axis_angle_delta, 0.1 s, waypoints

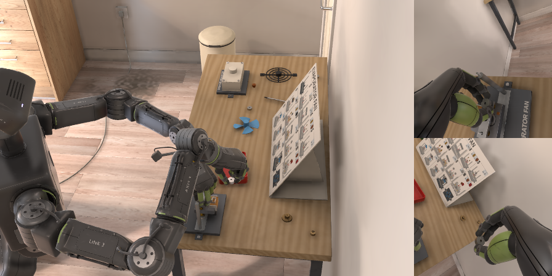R 554 -234 1148, 0 0 -100, 100 8 0, 11, tips 14 35 125, 24 61 125, 6 61 125, -10 43 56, -22 42 51. L 497 -103 956, 0 0 -100, -17 99 0, 12, tips 18 -33 124, 24 -61 125, 6 -60 125, -10 -40 60, -21 -39 55. Base. Camera 193 -1201 2193, 23 72 -65, 93 -35 -7

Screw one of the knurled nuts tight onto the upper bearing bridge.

right position: 0.0 0.0 0.0; rotation: -0.99 0.06 0.13 0.1; gripper: 0.0; thumb: 0.1 1.0 -0.3; index: -0.1 -0.6 -0.2; middle: 0.0 -0.4 -0.1; ring: 0.0 0.0 0.0; little: 0.0 0.0 0.0
left position: 0.1 0.0 0.0; rotation: 0.01 0.00 1.00 20.9; gripper: 2.1; thumb: 0.0 0.4 0.0; index: 0.0 -0.5 0.0; middle: 0.0 -0.4 0.0; ring: 0.0 0.0 0.1; little: 0.0 0.0 0.1
base: 0.0 0.0 0.0
